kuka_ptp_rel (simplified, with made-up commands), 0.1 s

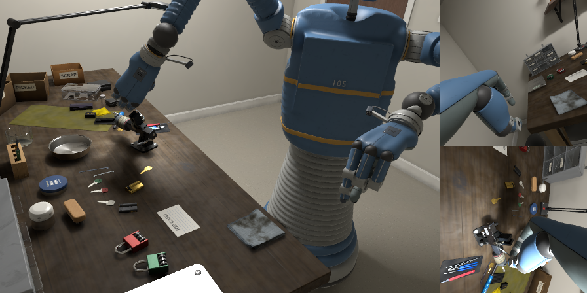R joints 149 25 -19 96 -62 -40 9, 537 -765 179, -53 -51 -67, 84 -23 -49, 0, tips 27 63 198, 30 89 200, 11 71 110, -18 66 98. L joints 101 30 72 88 45 28 -116, 889 14 183, 38 -22 -90, -78 45 -44, 25, tips 27 -39 198, 27 -111 200, 11 -70 120, -18 -65 107. Torso joints 253. Camera 1769 -156 763, -85 -18 -49, -23 97 6

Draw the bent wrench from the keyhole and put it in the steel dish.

R: PTP_REL {A1 0.02, A2 -0.06, A3 -0.10, A4 0.19, A5 -0.07, A6 0.15, A7 0.14}
R: GRIP(0.1)
L: GRIP(25.7)
